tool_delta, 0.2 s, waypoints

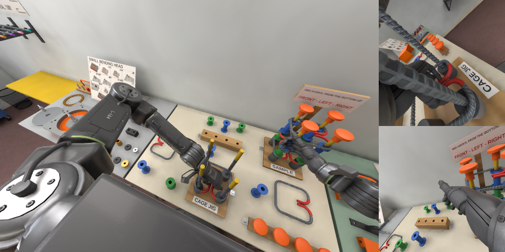R 323 401 223, -80 41 44, 48 0 88, 0, tips 54 81 67, 19 67 88, 4 70 93, -11 66 89, -27 58 76. L 94 584 143, 1 100 -4, -90 3 43, 8, tips 15 -25 90, 15 -54 91, 5 -38 52, -8 -36 47, -18 -35 43. Base. Camera 643, 0 78 63, 100 0 0

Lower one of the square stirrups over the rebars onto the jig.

R500500500500500500500t506486510i499504507m500495498r500497499l500499500 L500500500500500500492t504474483i507529476m500501501r500500500l500500500 B500500500
